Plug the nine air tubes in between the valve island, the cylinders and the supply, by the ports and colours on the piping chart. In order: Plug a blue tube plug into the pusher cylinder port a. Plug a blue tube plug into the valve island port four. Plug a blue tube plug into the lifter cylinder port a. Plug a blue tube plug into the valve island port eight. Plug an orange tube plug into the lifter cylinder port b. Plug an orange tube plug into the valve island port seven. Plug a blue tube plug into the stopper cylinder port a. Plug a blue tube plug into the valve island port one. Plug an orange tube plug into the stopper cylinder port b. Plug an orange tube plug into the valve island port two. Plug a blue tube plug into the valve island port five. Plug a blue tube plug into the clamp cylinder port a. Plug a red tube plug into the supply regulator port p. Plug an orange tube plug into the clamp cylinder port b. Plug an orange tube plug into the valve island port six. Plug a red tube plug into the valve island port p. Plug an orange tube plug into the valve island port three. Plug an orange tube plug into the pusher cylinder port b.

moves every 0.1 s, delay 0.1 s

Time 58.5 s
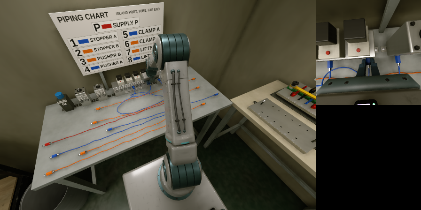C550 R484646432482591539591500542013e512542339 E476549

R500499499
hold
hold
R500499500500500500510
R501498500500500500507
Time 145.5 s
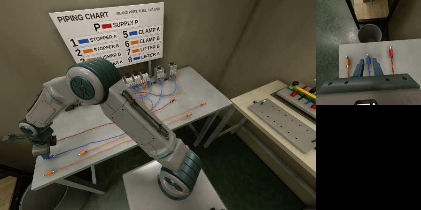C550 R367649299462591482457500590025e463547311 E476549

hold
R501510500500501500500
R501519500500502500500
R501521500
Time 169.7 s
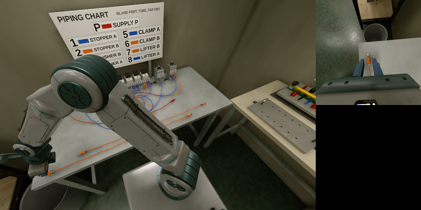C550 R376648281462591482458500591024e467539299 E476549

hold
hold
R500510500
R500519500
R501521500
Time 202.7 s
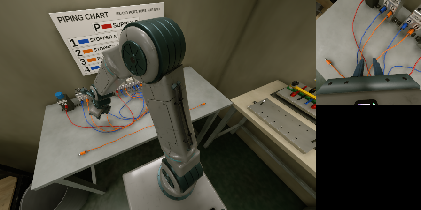C550 R420637347460591511526500597025e500525305 E476549

R490501464500481500500
R490501464499481500500
R491502465499482500500
R491502465500482500500
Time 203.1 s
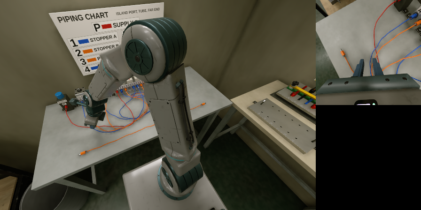C550 R416637332458591500499500600025e500525306 E476549

R490502465500481501500
R489503464499481501500
R489507464499482500500
R489513466500485500500
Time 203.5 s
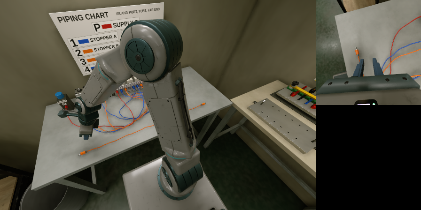C550 R411638318459591488472500596025e499526308 E476549

R488517471500490500500
R491517481500495500500
R494514490
R497510496
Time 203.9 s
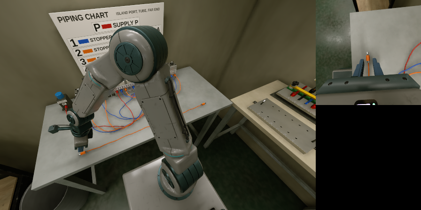C550 R407645306462591482457500590025e492530311 E476549

R498507498
R499504500
R500502500
R500501500
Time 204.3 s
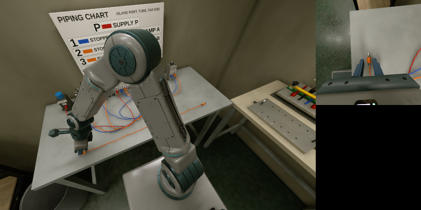C550 R406648304462591482457500590025e489531312 E476549

hold
hold
hold
R500510500
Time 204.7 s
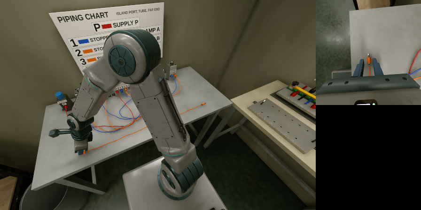C550 R406648304462591482457500590025e489531312 E476549

R500520501
R499522501
R500516500
R501510500
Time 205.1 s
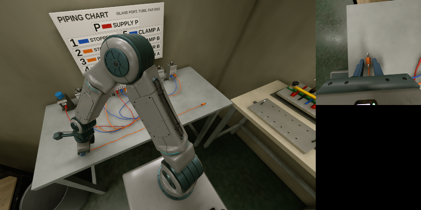C550 R405655305462591482457500590025e486534315 E476549

R501506500
R500503500
hold
hold
R500500500500500500475
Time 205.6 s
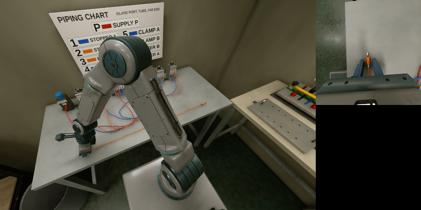C550 R406658305462591482457500590025e484536316 E476549

hold
hold
hold
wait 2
R503488501
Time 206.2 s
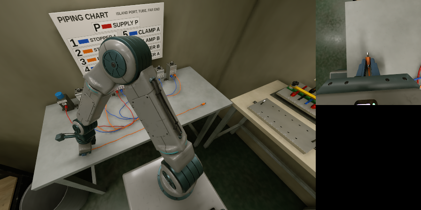C550 R406658305462591482457500590013e484536316 E476549

R506475504500501500500
R512464510500505500500
R517461517500509500500
R520468525500514500500
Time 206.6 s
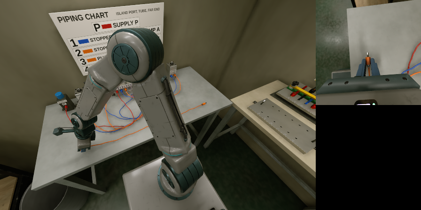C550 R409647307461591484462500592013e491531312 E476549

R521478531499517500500
R521489535499519500500
R521495537500519500500
R521499537501519500500
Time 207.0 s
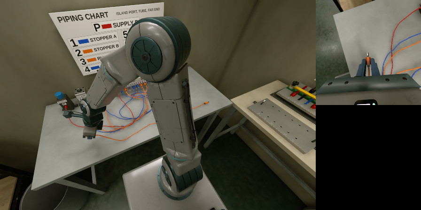C550 R418638320458590493485501599013e502525305 E476549

R521500538500519500500
R521500538500519500500
R521500538500519499500
R521499537500518499500
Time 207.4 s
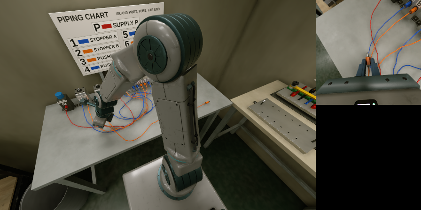C550 R426638336457590505513501599013e506523303 E476549

R521499537501518500500
R521500538501519500500
R521500538500519500500
R521500538500519500500
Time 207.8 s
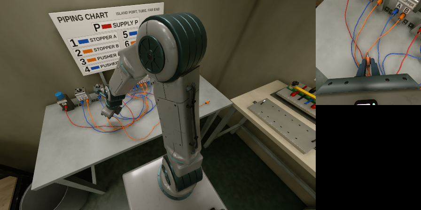C550 R435638352461590516539500592013e507523303 E476549

R521499538501519500500
R521499537501519500500
R520499537500519499500
R521500538500519499500
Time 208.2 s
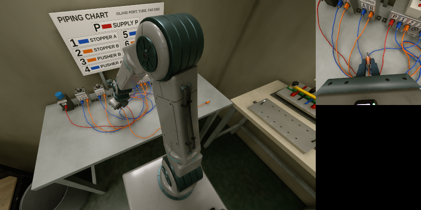C550 R444638368466590526562500578013e506524304 E476549

R521500538500519500500
R520500538501519500500
R519501539501518500500
R516505543501517500500
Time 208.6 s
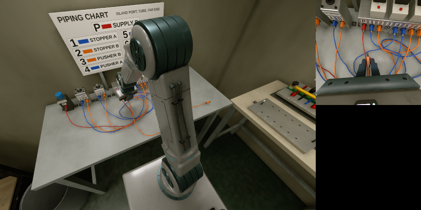C550 R452638383475590534581500559013e503525308 E476549

R512510546500515500500
R504514542500510500500e479518526
R496516535500505500500e481519525
R493513525e487515520
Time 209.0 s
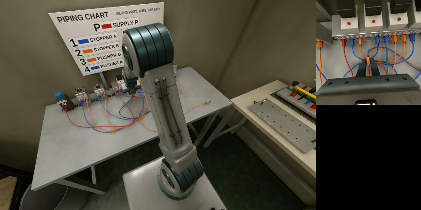C550 R456643401481591538590501543013e496531317 E476549

R494508517e493510514
R496504510e497506508
R497502506e498504505
R498502504e499502503
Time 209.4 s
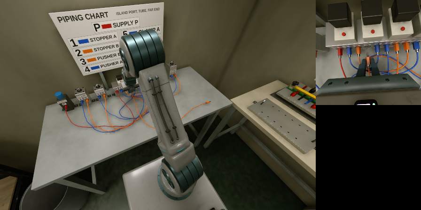C550 R454646408482591538591500542013e492536323 E476549

Re499501502
R500500501
hold
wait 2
R499500504
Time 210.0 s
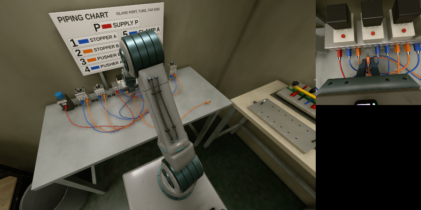C550 R453646409482591538591500542013e492537324 E476549

R498500508
R497501508
R497502506
R498501505
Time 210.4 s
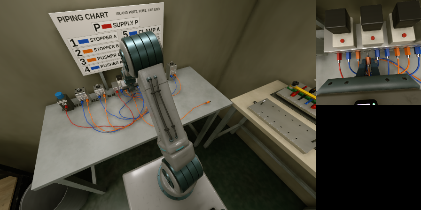C550 R452647411482591538591500542013e491538326 E476549

R498501505
R498500505
R497500505
hold
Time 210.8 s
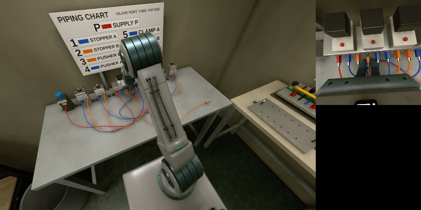C550 R451647413482591538591500542013e491539328 E476549

hold
R499500502501500500500
hold
hold
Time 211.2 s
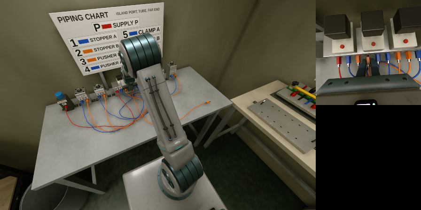C550 R451647414482591538591500542013e490540328 E476549

R498500503
R497500506
R496500509
R495500510
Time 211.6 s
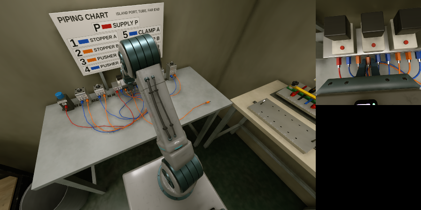C550 R451647415482591538591500542013e489540329 E476549

R495500510
R496500508
hold
hold
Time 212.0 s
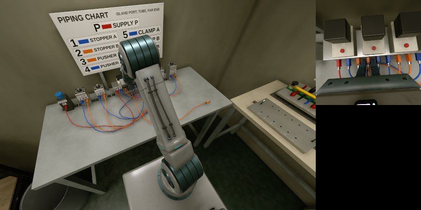C550 R450647416483591537591500542013e489541330 E476549

R498500504
R500500501
R500500499
R501500499
hold
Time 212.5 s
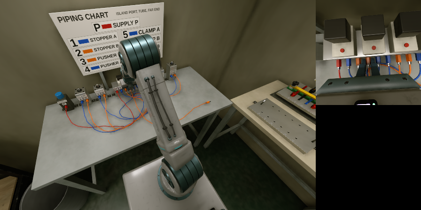C550 R450647416482591538591500542013e490540329 E476549

hold
R500500500500500500510
R500498499500500500507
R502491496
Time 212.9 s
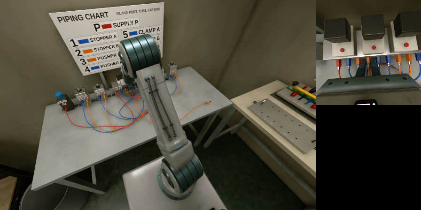C550 R450647415482590539591500542024e490540329 E476549

R506483490500500500505
R515478481500501500500
R525478475500503500500
R537484474500507500500
